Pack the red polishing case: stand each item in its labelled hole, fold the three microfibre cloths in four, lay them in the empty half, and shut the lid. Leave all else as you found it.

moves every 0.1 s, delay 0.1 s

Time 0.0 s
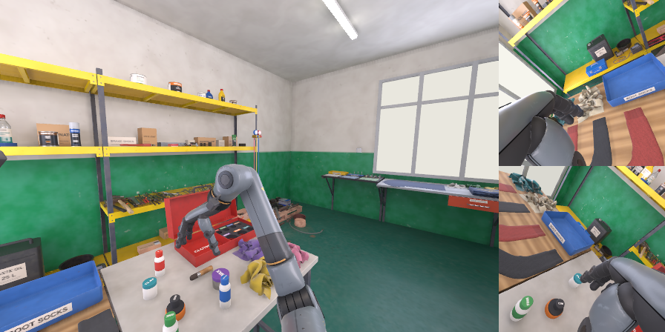C506 R462570375501600500407501537096t517487622i529606624m506607625r482607621e528595351 L384544307500600500593500463096t517513622i529394623m506393625r482393621e416526213 E433506

hold
E505510
E518535
E534566
E546590
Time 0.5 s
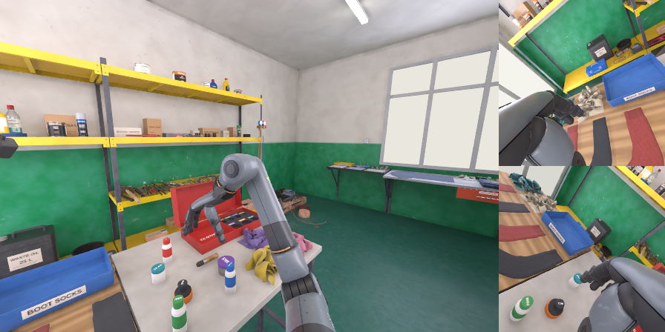C516 R475567377501600500411501545096t517487622i529606624m506607625r482607621e538592348 L392540316500600500589500455096t517513622i529394623m506393625r482393621e415523220 E438516

E549595
E541578
E525548
hold
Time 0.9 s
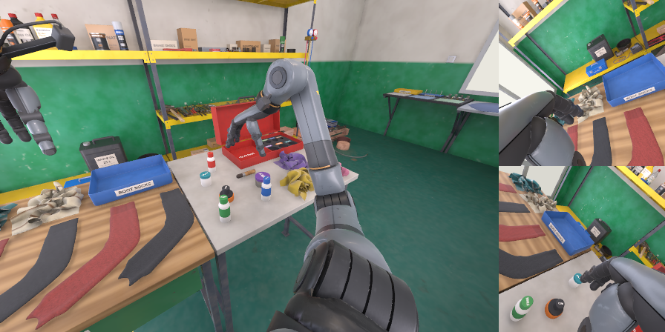C534 R499560380501600500419501559096t517487622i529606624m506607625r482607621e557585341 L407534333500600500581500441096t517513622i529394623m506393625r482393621e415516235 E448534

hold
hold
hold
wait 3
B500500496
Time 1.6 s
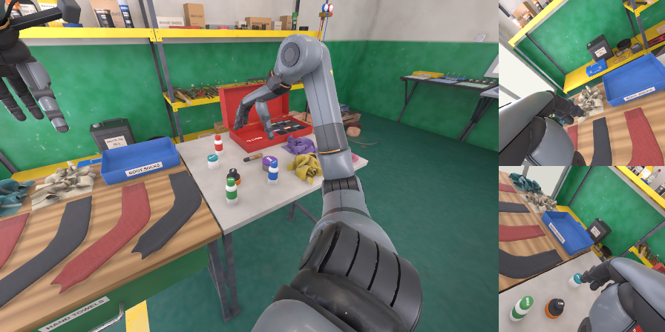C535 R500560380501600500419501559096t517487622i529606624m506607625r482607621e558585341 L408533334500600500580500441096t517513622i529394623m506393625r482393621e415516235 E448535

B500500490
B500500483
B500500478
R502500500 B500500472
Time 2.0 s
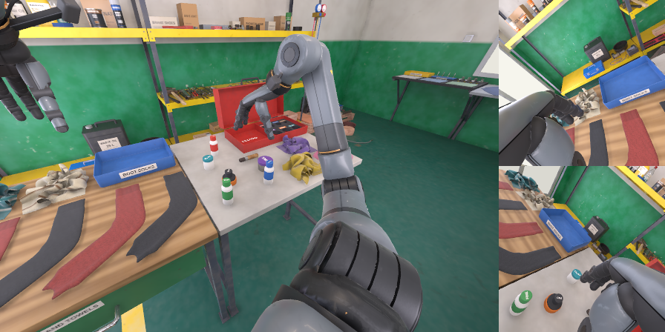C535 R500560380501600500419501559096t517487622i529606624m506607625r482607621e558585341 L408533334500600500580500441096t517513622i529394623m506393625r482393621e415516235 E448535

L501500500 B500500467
B500500462
B500500457
L501499501 B500500452
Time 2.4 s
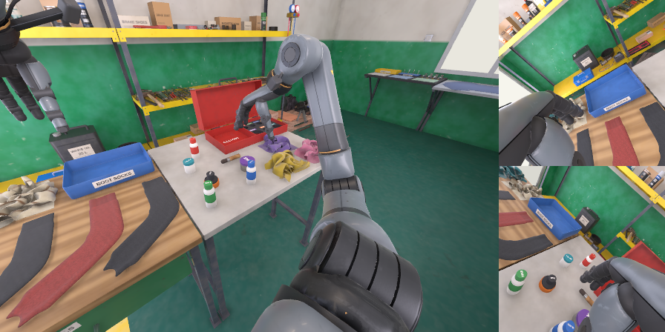C535 R501560380501600500419501559096t517487622i529606623m506607625r482607621e558585341 L408533334500600500580500441096t517513622i529394623m506393625r482393621e415516235 E448535

R501500500 B500500448
L501500500 B500500443
B500500439
B500500435
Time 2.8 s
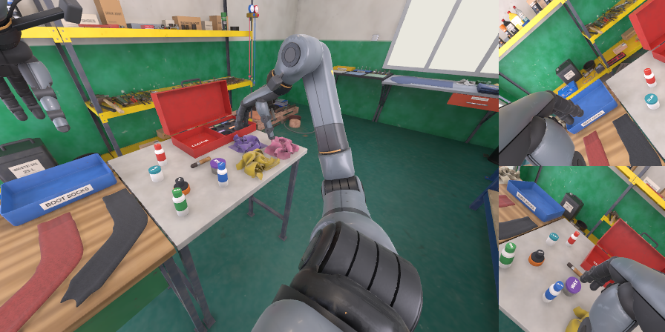C535 R501560380501600500419501559096t517487622i529606623m506607625r482607621e555585342 L408533334500600500580500440096t517513622i529394623m506393625r482393621e415516233 E448535

B500500431
B500500428
L501499500 B500500425
R501499500 B500500422
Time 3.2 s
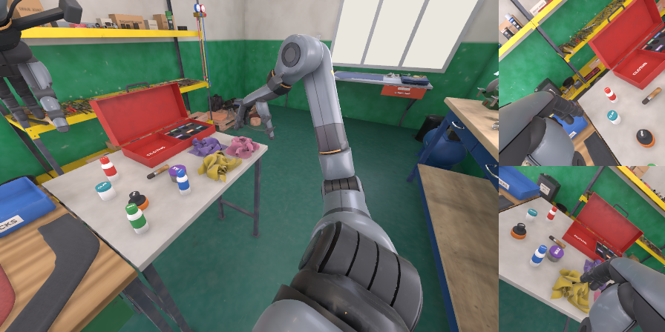C535 R501560380501600500419501559096t517487622i529606623m506607625r482607621e558585340 L408533334500600500580500441096t517513622i529394623m506393625r482393621e415516236 E448535

B500500419
B500500418
R501500499 B500500417
B500500416
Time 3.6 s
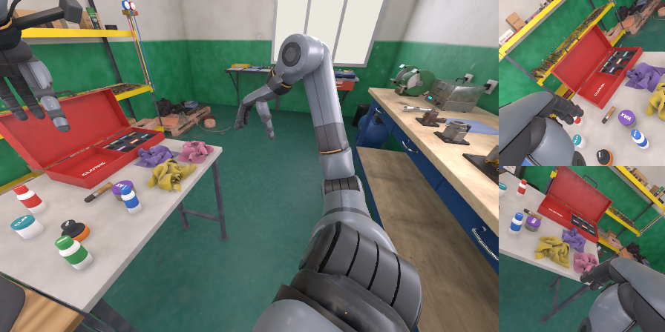C535 R501560380501600500419501559096t517487622i529606623m506607625r482607621e554585342 L408533334500600500580500441096t517513622i529394623m506393625r482393621e415516233 E448535

B500500415
B500500414
B500500415
B500500416
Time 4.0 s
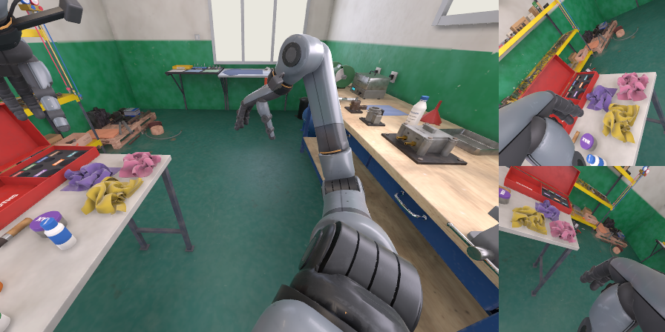C535 R501560380501600500419501559096t517487622i529606623m506607625r482607621e554585342 L408533334500600500580500441096t517513622i529394623m506393625r482393621e415516232 E448535

B500500418
L500500499 B500500419
B500500421
B500500423
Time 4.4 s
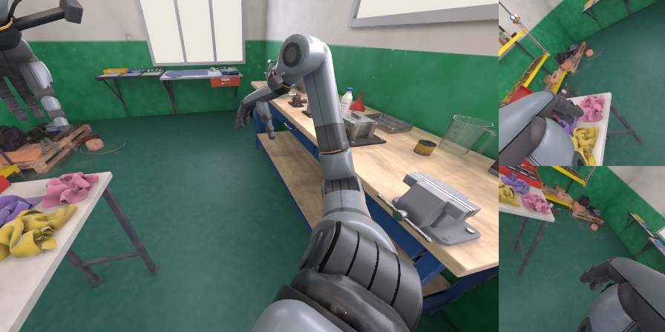C535 R501560380501600500419501559096t517487622i529606623m506607625r482607621e558585340 L408533334500600500580500441096t517513622i529394623m506393625r482393621e415516236 E448535

B500500426
B500500429
R499499499 B500500432
B500500436
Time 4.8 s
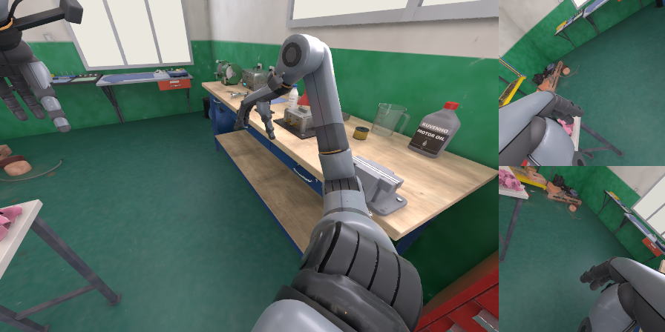C535 R501560380501600500419501559096t517487622i529606623m506607625r482607621e555585341 L408533334500600500580500441096t517513622i529394623m506393625r482393621e415516233 E448535

B500500441
L499500499 B500500445
B500500449
R499500499 B500500454
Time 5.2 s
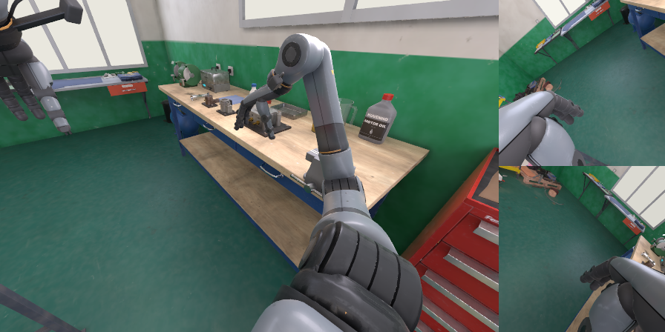C535 R501560380500600500419501559096t517487622i529606623m506607625r482607621e558585340 L408533334500600500580500441096t517513622i529394623m506393625r482393621e415516236 E448535

B500500459
R499500500 B500500465
L499499499 B500500470
B500500475
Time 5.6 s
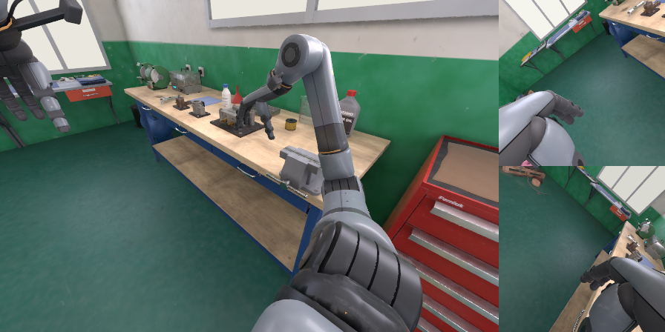C535 R501560380500600500419501559096t517487622i529606623m506607625r482607621e558585340 L408533334500600500580500441096t517513622i529394623m506393625r482393621e415516235 E448535

L499500499 B500500481
B500500487
R498500499 L499500499 B500500493
hold
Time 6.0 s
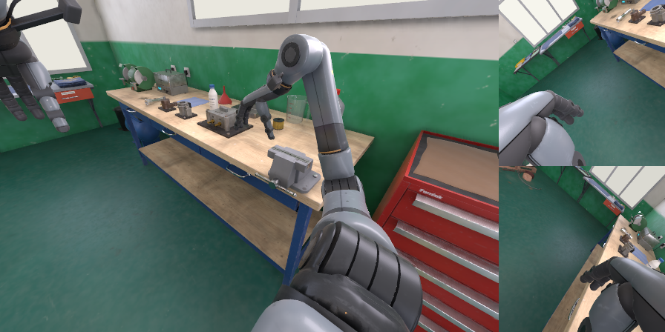C535 R500560380500600500419500559096t517487622i529606623m506607625r482607621e558585340 L408533334500600500580500441096t517513622i529394623m506393625r482393621e415516235 E448535

L499500499 B501500500
R500499500 B502500501
B504500501
B505500500
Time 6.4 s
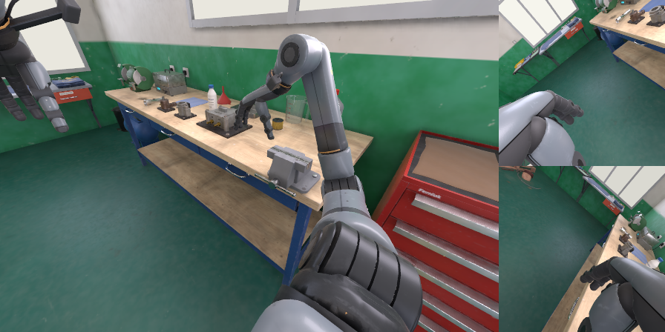C535 R500560380500600500419500559096t517487622i529606623m506607625r482607621e558585341 L408533334500600500580500441096t517513622i529394623m506393625r482393621e415516235 E448535

B507500500
B508500500
B508500500
B509500500
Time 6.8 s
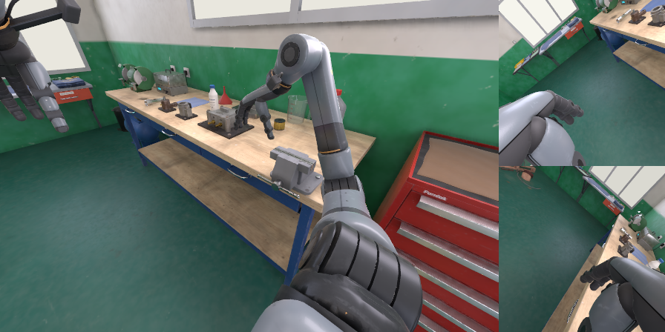C535 R500560380501600500419501559096t517487622i529606623m506607625r482607621e558585341 L408533334500600500580500441096t517513622i529394623m506393625r482393621e415516235 E448535

B510500500
B510500500
B510500500
B510500500
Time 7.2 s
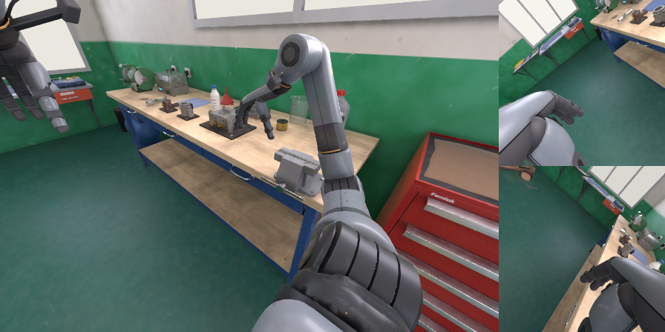C535 R500560380501600500419501559096t517487622i529606623m506607625r482607621e558585340 L408533334500600500580500441096t517513622i529394623m506393625r482393621e416516235 E448535

B510500500
B509500500
B509500500
B508500500
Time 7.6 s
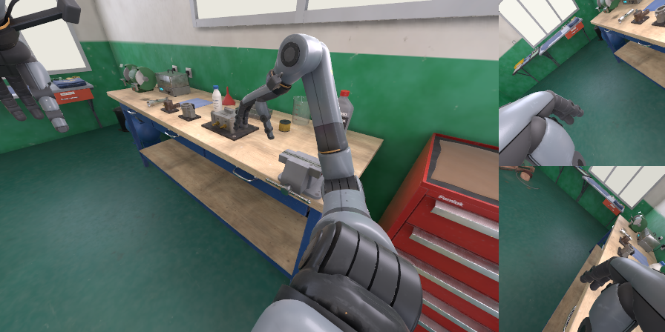C535 R500560380501600500419501559096t517487622i529606623m506607625r482607621e558585341 L408533334500600500580500441096t517513622i529394623m506393625r482393621e415516235 E448535

B507500500
B506500500
B505500500
B503500500
